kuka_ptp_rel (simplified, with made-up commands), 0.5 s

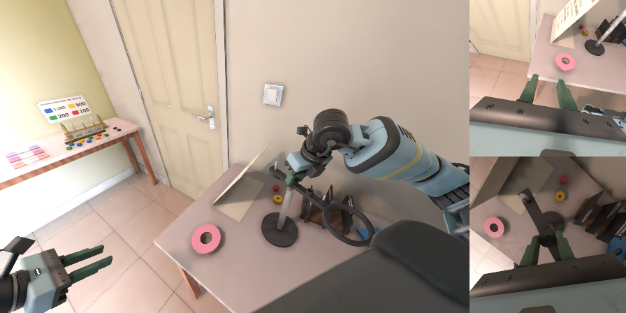R joints 71 71 -45 128 -102 99 51, 397 -346 302, 28 -1 -96, -2 -100 1, 33. L joints 91 79 -101 129 -100 20 -7, 410 219 217, 47 -67 -58, -82 -57 0, 38. Torso joints 499. Base. Head -21 35. Camera 120 -32 653, 76 -30 -58, -36 -93 0

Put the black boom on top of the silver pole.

R: PTP_REL {A1 -1.45, A2 0.29, A3 -0.60, A4 0.30, A5 -1.30, A6 -1.48, A7 0.09}
R: GRIP(0.2)
